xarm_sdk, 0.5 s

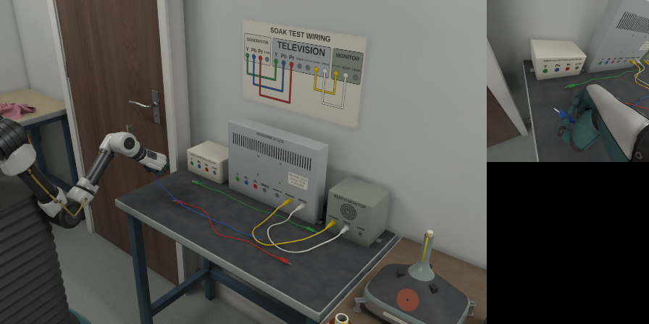R 545 -283 853, 29 25 -92, 65 -76 0, 0, tips 21 34 107, 19 55 107, 6 45 63, -11 43 56, -22 42 51. Base. Camera -634 -1436 1703, 75 48 -44, 54 -84 0
arm.set_servo_cartesian([545.4, -282.9, 852.8, -179.8, -22.5, 40.5])
arm.set_gripper_position(3)
arm.move_thumb(20.8, 34.4, 106.8)
arm.move_index(18.8, 54.6, 107.5)
arm.move_middle(6.3, 44.8, 62.7)
arm.move_ring(-10.5, 43.0, 56.1)
arm.move_little(-22.4, 42.1, 51.0)
base.move(0.0, 0.0, 0.0)

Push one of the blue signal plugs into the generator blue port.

arm.set_servo_cartesian([546.6, -274.3, 855.5, -179.7, -21.9, 36.8])
arm.set_gripper_position(0)
arm.move_thumb(21.9, 45.4, 99.8)
arm.move_index(20.8, 45.7, 102.5)
arm.move_middle(6.3, 45.8, 61.2)
arm.move_ring(-10.5, 44.0, 54.0)
arm.move_little(-22.4, 42.1, 50.0)
base.move(0.0, -0.2, 0.0)
